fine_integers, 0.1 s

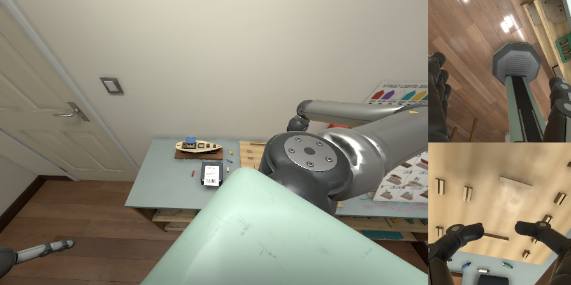R 108 -647 118, -2 2 -100, -84 55 3, 35, tips 0 -28 129, 23 103 129, 0 25 130, -23 103 129. L 431 222 303, 0 0 -100, 0 -100 0, 126, tips 0 76 145, 23 -74 147, 0 -74 147, -23 -74 147. Base. Head -51 49. Camera 101 -63 767, 42 -51 -75, -78 -63 0
10781,-64745,11827,14933,-27612,-458,3529,0,-2756,12884,2303,10265,12891,0,2543,13028,-2303,10276,12881,43131,22165,30272,-31412,-13,35,12610,0,7574,14486,2303,-7405,14655,0,-7405,14655,-2303,-7404,14655,0,0,0,-8886,8498

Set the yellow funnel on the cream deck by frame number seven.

6011,-67190,10959,13189,-28411,-438,3589,0,-2803,12883,2303,10233,12961,0,2576,13069,-2303,10224,12890,43160,22180,30297,-31413,-15,42,12610,0,7574,14486,2303,-7405,14655,0,-7405,14655,-2303,-7405,14655,12,4,3,-8868,8499
